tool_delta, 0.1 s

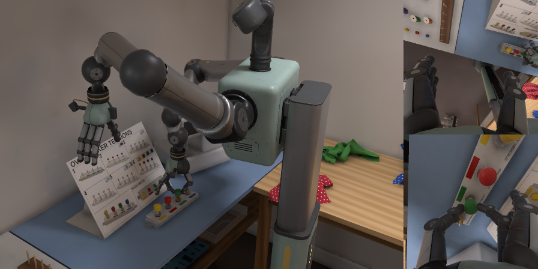R -75 976 1541, 0 100 0, -99 0 11, 20, tips 0 -20 144, 23 78 145, 0 18 146, -23 84 143. L -277 619 1202, 0 100 0, 40 0 92, 126, tips 0 76 145, 23 -74 147, 0 -74 147, -23 -74 147. Base. Camera 1047, 1 43 90, 100 -2 0

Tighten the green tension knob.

R501500499500500498486t500501500i500500500m500498500r500501500 L500500500
